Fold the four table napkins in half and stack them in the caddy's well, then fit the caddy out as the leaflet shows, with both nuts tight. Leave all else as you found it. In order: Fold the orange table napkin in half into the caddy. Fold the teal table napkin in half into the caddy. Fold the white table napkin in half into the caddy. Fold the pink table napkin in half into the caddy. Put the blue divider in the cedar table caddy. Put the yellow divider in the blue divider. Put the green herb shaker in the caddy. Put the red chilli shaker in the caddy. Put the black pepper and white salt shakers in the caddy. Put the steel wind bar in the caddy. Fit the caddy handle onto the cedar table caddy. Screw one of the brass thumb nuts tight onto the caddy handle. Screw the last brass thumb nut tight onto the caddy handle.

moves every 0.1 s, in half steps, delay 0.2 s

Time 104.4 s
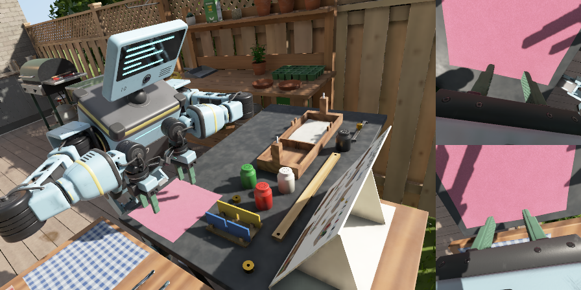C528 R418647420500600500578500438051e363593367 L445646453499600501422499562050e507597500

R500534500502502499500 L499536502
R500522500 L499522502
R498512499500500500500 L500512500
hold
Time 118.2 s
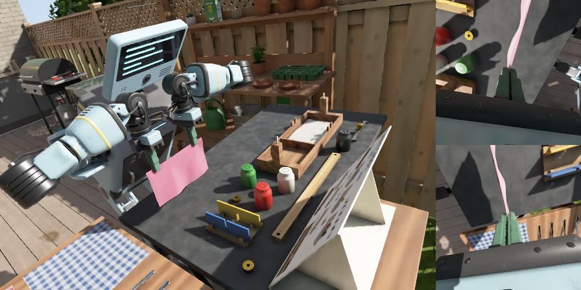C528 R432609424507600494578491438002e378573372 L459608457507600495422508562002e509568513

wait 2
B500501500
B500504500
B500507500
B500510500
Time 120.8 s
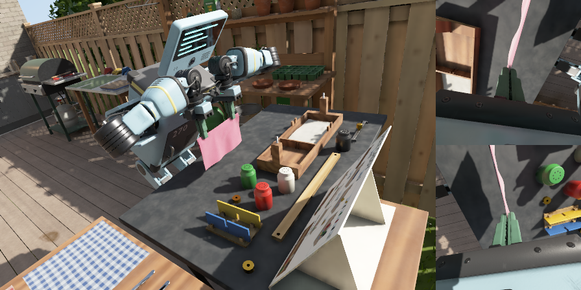C528 R470609471507600494578491438002e416573418 L497608504507600495422508562002e547568560

B500538501
B500538501
B501536500
B501534500
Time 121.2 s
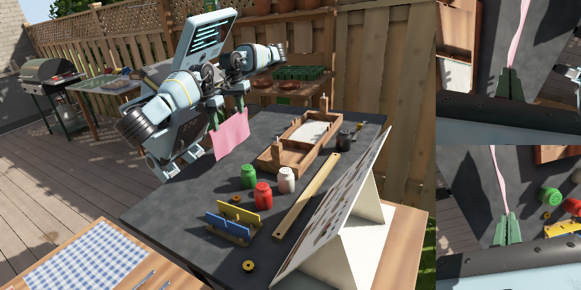C528 R482609485507600494578491438002e429573434 L508608519507600495422508561002e560568577

B500532500
B500531501
B500529500
B500526500
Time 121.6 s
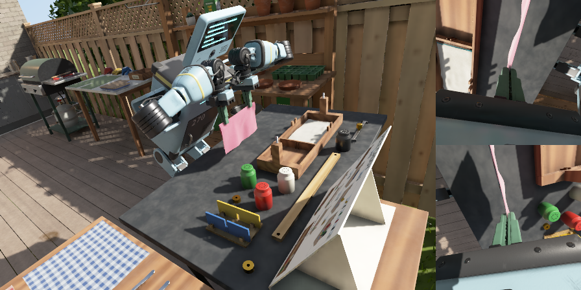C528 R490609495507600494578491438002e436573443 L517608529507600495421508561002e566568585

B500524500
B500521501
B500518500
B500516500
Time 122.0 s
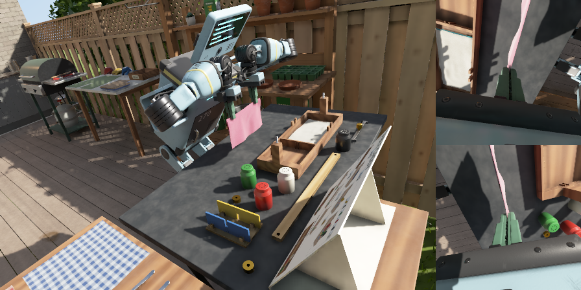C528 R498609505507600494578491438002e445573453 L524608539507600495421508561002e575568596

B500513500
B500510500
B500507500
hold
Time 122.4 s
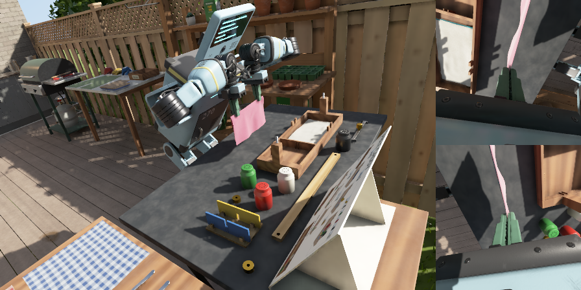C528 R502609510507600494578491439002e447573457 L528608544507600495421508561002e578568600

hold
hold
hold
hold
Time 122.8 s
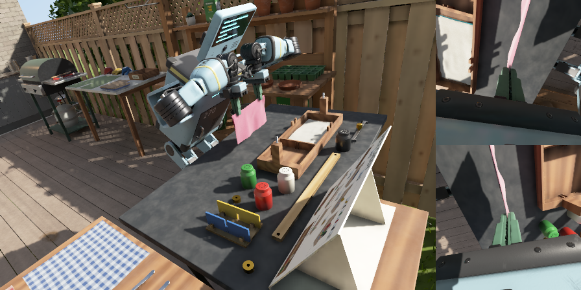C528 R503609511507600494578491439002e449573459 L529608545507600495421508561002e579568601

hold
R506500502 L506500502
R514500504 L514500504
R525498507498500499500 L525500507498500499500
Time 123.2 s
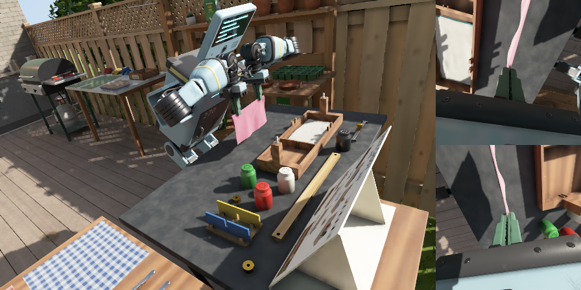C528 R503609511507600494578491439002e449573459 L529608545507600495421508561002e579568602

R537496510499500498500 L537498510499500498500e511490534
R546496513499500498500 L546496513497500497500e512482547
R550496514497500497500 L552496514497500497500e514488549
R554496515497500495500 L556498515497502497500
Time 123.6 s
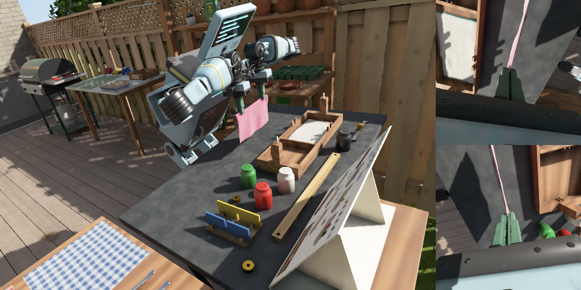C528 R509609513508600494578490439002e456571461 L535607547508600495422510561002e582567608

R554496515 L556498513
R555498513497502495500 L557498511497500495500
R558498509 L558498509495500495500
R561496506495500495500 L560498508495500495500
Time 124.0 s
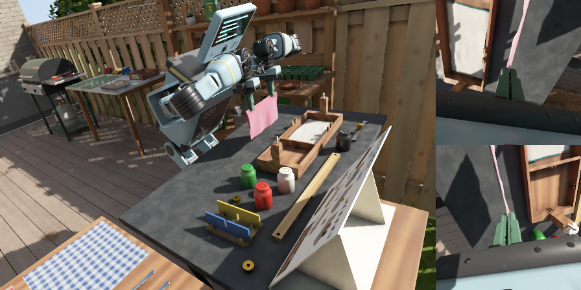C528 R521608516510599492578488439002e465570465 L547607549510599492422512562002e585569617

R564498503494500492500 L565498503496500493500
R565498499492500490500 L566500499494500490500
R567500497494500490500e529492522 L567500497492500490500
R568500496494500490500 L569500498492500490500
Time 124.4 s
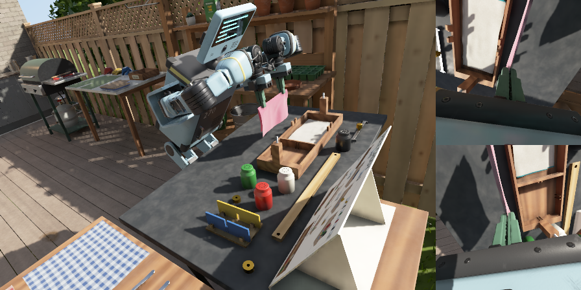C528 R534608517514598488577482439002e474570470 L560606550514598489423518561002e587571624

R568498496492500490500 L569500498494500490500
R569498496492500490500 L569500498494500490500e503504526
R568498496492500490500 L569500496492500490500e503506526
R567500491492500490500 L568500494492500490500e503508519
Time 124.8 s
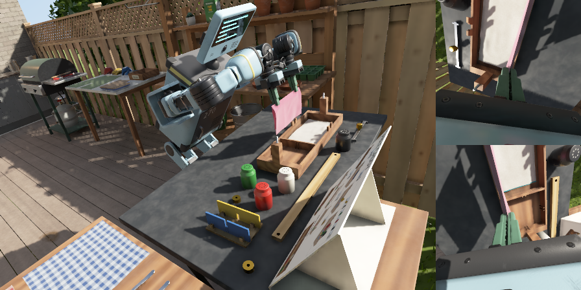C528 R548607516520597484575474440002e481569476 L575606549521597484425526560002e588573630

R564500486491500489500 L563502490492500490500e503508513
R562500479491500489500 L561502481492500490500
R557502472491500489500 L559502475491500489500
R555504465492500490500 L556504468491500489500
